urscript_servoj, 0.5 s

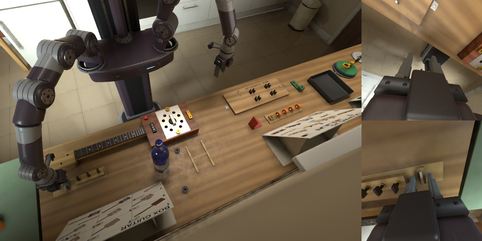R joints 35 66 20 53 0 41 -35, 482 -482 34, 1 0 -100, -1 -100 0, 32. L joints 51 10 35 110 0 25 -30, 254 430 184, -1 0 -100, 35 -94 0, 46. Torso joints 733. Base. Camera 845 -111 948, -44 24 -86, 41 91 5
servoj([0.6081, 1.1561, 0.3411, 0.9190, 0.0035, 0.7187, -0.6027]) # right
rq_move(169) # right
servoj([0.8946, 0.1776, 0.6173, 1.9167, -0.0058, 0.4360, -0.5312]) # left
rq_move(130) # left
set_torso([0.733])
set_base([0.000, 0.000, 0.0000])

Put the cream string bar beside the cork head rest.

servoj([0.6079, 1.1391, 0.3429, 0.9302, 0.0029, 0.7239, -0.6021]) # right
rq_move(255) # right
